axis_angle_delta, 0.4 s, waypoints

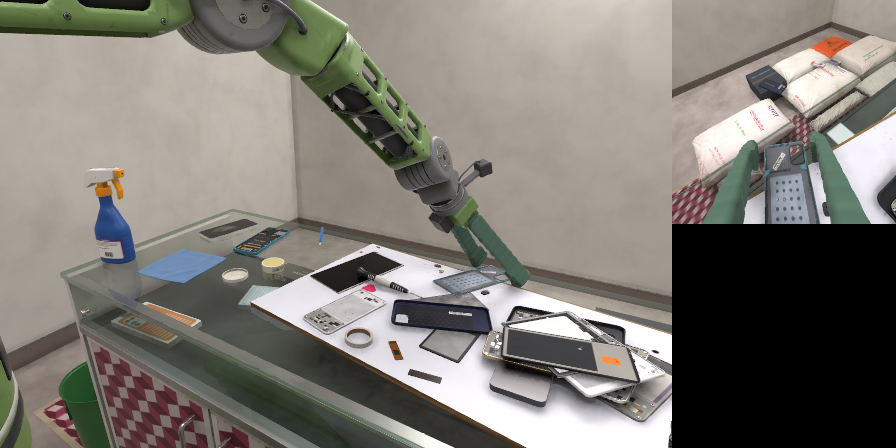R 931 -380 28, 58 -32 -75, -49 -87 0, 88. Camera 95 -535 421, 78 52 -35, 55 -84 -2

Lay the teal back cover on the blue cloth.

position: -0.1 0.0 -0.4
